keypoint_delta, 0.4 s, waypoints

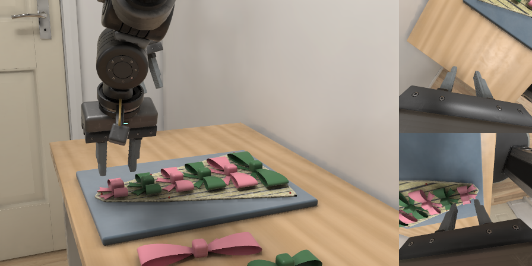R -136 283 738, -13 93 35, -93 0 -36, 40. L -117 221 1107, 31 94 -11, -70 15 -70, 40. Camera 1114, 0 29 96, 100 -1 0

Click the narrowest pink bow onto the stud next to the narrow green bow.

R498449442531495498526504514 L500500500
